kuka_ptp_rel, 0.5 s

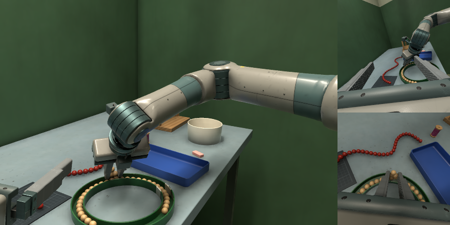R joints 91 33 -100 110 -128 101 119, 681 -244 36, 48 -43 -76, -67 -74 0, 25. L joints 36 6 3 111 79 -84 140, 643 51 207, 32 -94 -7, -94 -31 -14, 128. Torso joints 577. Camera 258 342 412, 39 -88 -27, -91 -41 3

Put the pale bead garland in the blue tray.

R: PTP_REL {A1 1.39, A2 0.23, A3 1.07, A4 0.56, A5 1.61, A6 1.22, A7 -0.75}
R: GRIP(15.5)
L: PTP_REL {A1 -0.03, A2 0.01, A3 0.02, A4 0.12, A5 0.02, A6 -0.01, A7 0.06}
